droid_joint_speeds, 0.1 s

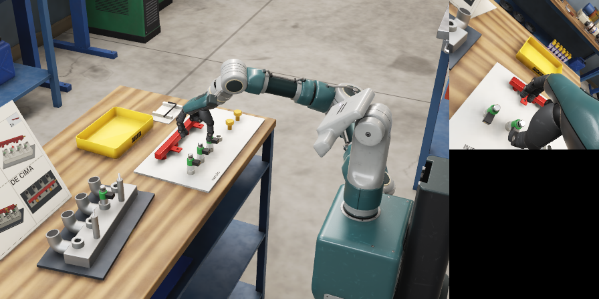R joints 108 70 -90 98 81 -74 30, 573 -338 118, 0 0 -100, 100 -1 0, 59, tips 15 10 124, 23 84 125, 6 84 125, -10 40 66, -21 39 60. Torso joints 511. Base. Camera -80 1056 1053, 32 -78 -54, -92 -38 1

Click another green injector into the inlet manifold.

[-0.08, 0.13, -0.08, 0.04, -0.03, 0.16, -0.07, 0.38, 0.000, 0.000, 0.000, 0.000, 0.000, 0.000, 0.000, 0.000, 0.000, 0.000, 0.000, 0.000, 0.000, 0.000, 0.000, 0.005, 0.000, 0.000, 0.00]
